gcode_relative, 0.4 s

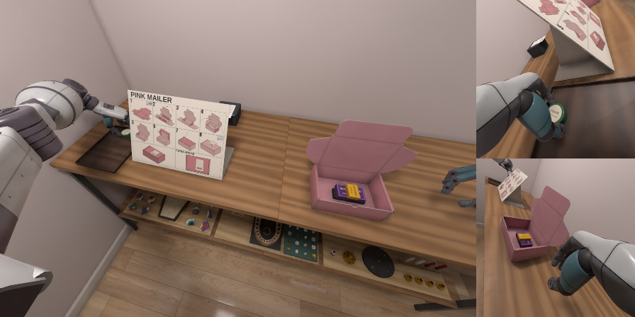R 599 -545 150, 6 19 -98, 70 69 18, 28, tips 21 34 153, 30 82 155, 6 82 155. L 715 734 26, 0 0 -100, -53 85 0, 29, tips 21 -23 153, 22 -91 154, 9 -54 81. Base. Head 14 49. Camera 164 19 638, 64 16 -75, 25 -97 0

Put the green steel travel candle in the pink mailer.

T1 G91 G1 X0.0 Y0.0 Z0.0 A0.0 B0.0 C0.0 S28.0
T2 G91 G1 X-6.6 Y-2.7 Z40.8 A-0.4 B0.0 C1.8 S14.3
T2 M100 (middle) 0.0 -1.1 -1.0
